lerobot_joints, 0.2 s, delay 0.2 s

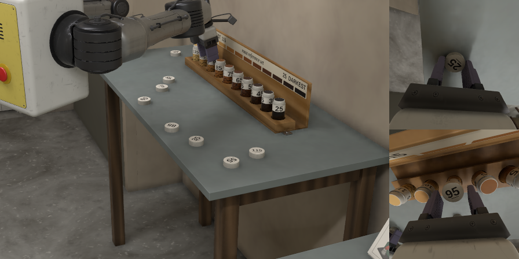R joints 88 -3 -101 34 -95 77 -112, 728 -39 904, 21 -12 -97, -49 -87 0, 53. L joints 74 28 -72 40 77 -75 -20, 727 339 838, 17 -9 -98, -49 -87 0, 38. Torso joints 428. Base. Camera -882 -1201 1518, 73 55 -41, 61 -79 1
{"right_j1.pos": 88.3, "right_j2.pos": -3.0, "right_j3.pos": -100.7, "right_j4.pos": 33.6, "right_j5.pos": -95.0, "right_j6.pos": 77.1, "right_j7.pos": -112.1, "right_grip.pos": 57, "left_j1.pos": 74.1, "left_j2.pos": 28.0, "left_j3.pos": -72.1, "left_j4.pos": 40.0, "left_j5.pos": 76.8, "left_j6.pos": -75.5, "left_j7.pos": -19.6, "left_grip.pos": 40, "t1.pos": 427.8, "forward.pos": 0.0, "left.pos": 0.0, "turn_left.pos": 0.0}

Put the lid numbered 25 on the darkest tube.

{"right_j1.pos": 90.4, "right_j2.pos": -2.0, "right_j3.pos": -101.6, "right_j4.pos": 36.4, "right_j5.pos": -96.4, "right_j6.pos": 77.4, "right_j7.pos": -110.1, "right_grip.pos": 57, "left_j1.pos": 74.0, "left_j2.pos": 28.1, "left_j3.pos": -72.1, "left_j4.pos": 40.2, "left_j5.pos": 76.8, "left_j6.pos": -75.5, "left_j7.pos": -19.5, "left_grip.pos": 30, "t1.pos": 427.8, "forward.pos": -0.1, "left.pos": -0.1, "turn_left.pos": 0.0}
